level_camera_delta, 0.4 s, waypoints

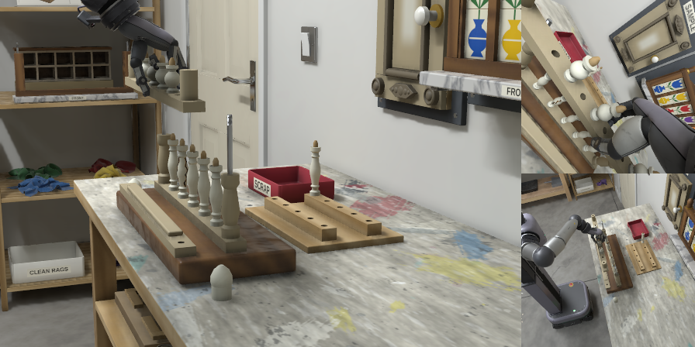R -159 119 1265, 7 98 -19, 94 -1 33, 24, tips 13 21 104, 20 58 105, 6 58 105, -8 30 55. Base. Camera 364, 0 20 98, 100 0 0

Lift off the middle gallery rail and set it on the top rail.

R479616496500500500485t502523492i498489497m499488495r500500500 B500500500
